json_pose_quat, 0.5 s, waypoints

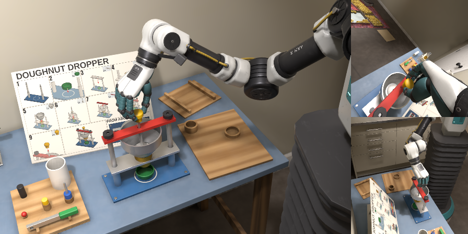R 509 -301 253, 2 1 -100, 77 64 2, 22, tips 15 28 123, 21 65 125, 4 66 125, -13 59 122, -28 60 109. Base. Camera 447 650 1000, -3 -78 -63, -99 8 -5
{"arm": {"position": [0.509, -0.301, 0.253], "rotation": [0.007, 0.423, 0.906, 0.007], "gripper": 0.022, "thumb": [0.015, 0.028, 0.123], "index": [0.021, 0.065, 0.125], "middle": [0.004, 0.066, 0.125], "ring": [-0.013, 0.059, 0.122], "little": [-0.028, 0.060, 0.109]}, "base": [0.000, 0.000, 0.000]}

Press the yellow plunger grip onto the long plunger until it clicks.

{"arm": {"position": [0.508, -0.302, 0.249], "rotation": [-0.003, 0.423, 0.906, 0.004], "gripper": 0.007, "thumb": [0.018, 0.060, 0.111], "index": [0.020, 0.046, 0.119], "middle": [0.005, 0.055, 0.121]}}
